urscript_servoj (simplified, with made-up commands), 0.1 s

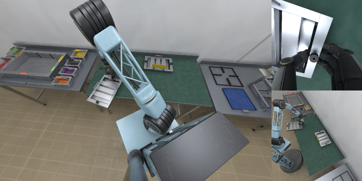R joints -24 43 -18 106 22 35 24, 693 120 42, -1 1 -100, 85 -53 -1, 27, tips 0 -33 176, 30 24 179, 0 17 177, -30 11 175. Torso joints 551. Base. Camera 1 174 836, 46 -23 -86, -44 -90 0
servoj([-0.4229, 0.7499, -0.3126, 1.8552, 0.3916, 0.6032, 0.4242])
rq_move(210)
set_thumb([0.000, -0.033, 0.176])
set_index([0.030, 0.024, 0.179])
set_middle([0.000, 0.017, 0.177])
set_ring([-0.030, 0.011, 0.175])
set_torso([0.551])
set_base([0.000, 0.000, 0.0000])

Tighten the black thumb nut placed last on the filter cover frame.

servoj([-0.3681, 0.7473, -0.2676, 1.8448, 0.3334, 0.5971, 0.2680])
rq_move(234)
set_thumb([0.000, 0.000, 0.163])
set_index([0.030, 0.003, 0.171])
set_middle([0.000, 0.004, 0.172])
set_ring([-0.030, 0.006, 0.173])
set_base([0.000, 0.000, 0.0003])
